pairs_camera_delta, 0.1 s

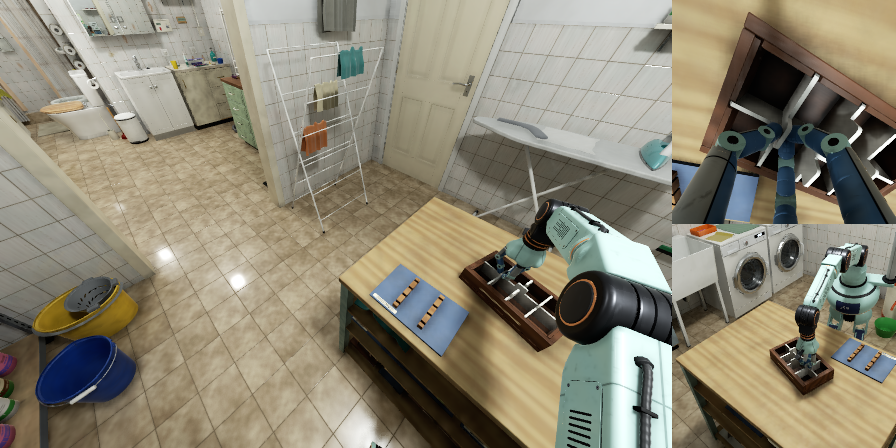R 550 159 729, -1 71 71, 45 63 -63, 3, tips 0 -11 147, 6 7 146, -6 7 147. Base. Camera 702, 0 -72 -70

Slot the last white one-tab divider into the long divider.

position x=+0 y=+1 z=+1 rotation rx=-0.1 ry=+0.0 rz=+0.0 grip=+7 thumb thumb_x=+0 thumb_y=-4 thumb_z=-1 index index_x=+3 index_y=+1 index_z=-1 middle middle_x=-4 middle_y=+2 middle_z=-1 | base forward=+0 left=+0 turn_left=+0.0
